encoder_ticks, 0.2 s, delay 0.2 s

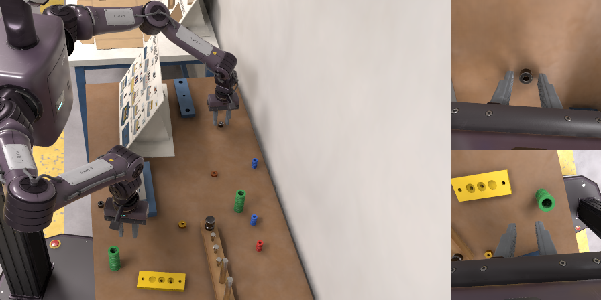R joints 111 61 -127 128 -69 -3 63, 361 -247 152, 0 0 -100, -100 0 0, 28. L joints 84 36 -126 48 -55 21 37, 579 405 24, 0 -1 -100, -96 -28 0, 36. Torso joints 850. Base. Camera 595 -1144 1401, 1 71 -70, 99 8 8
3315,2745,605,3503,1258,2012,2764,28,2999,2460,613,2595,1426,2292,2468,36,850,0,0,2048

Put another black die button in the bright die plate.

3313,2744,604,3502,1259,2010,2763,28,2973,2460,658,2572,1407,2270,2439,36,851,0,0,2048
